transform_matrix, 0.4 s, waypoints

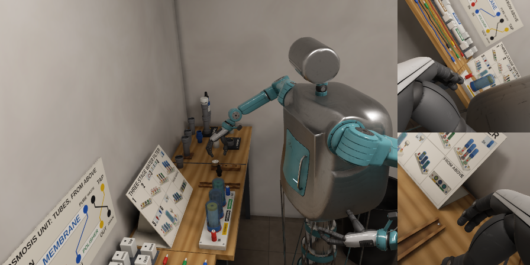R 324 -498 153, 4 19 -98, 100 -1 3, 52, tips 15 14 125, 24 81 125, 7 81 125. L 63 203 218, 24 -97 3, -91 -22 34, 96, tips 15 12 123, 21 -106 124, 4 -106 125. Base. Camera 588 1044 1017, -10 -90 -42, -98 15 -9
right matrix: 0.008 0.999 0.036 0.324 0.982 -0.014 0.190 -0.498 0.191 0.034 -0.981 0.153; gripper: 0.052; thumb: 0.015 0.014 0.125; index: 0.024 0.081 0.125; middle: 0.007 0.081 0.125
left matrix: 0.326 -0.914 0.243 0.063 0.110 -0.219 -0.969 0.203 0.939 0.343 0.030 0.218; gripper: 0.096; thumb: 0.015 0.012 0.123; index: 0.021 -0.106 0.124; middle: 0.004 -0.106 0.125
base: 0.000 0.000 0.000

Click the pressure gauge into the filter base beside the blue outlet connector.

right matrix: -0.339 0.941 0.002 0.328 0.941 0.339 -0.001 -0.601 -0.002 0.002 -1.000 0.092; gripper: 0.058; thumb: 0.015 0.010 0.125; index: 0.024 0.083 0.126; middle: 0.007 0.083 0.125
left matrix: 0.326 -0.914 0.244 0.063 0.111 -0.219 -0.969 0.203 0.939 0.343 0.030 0.218
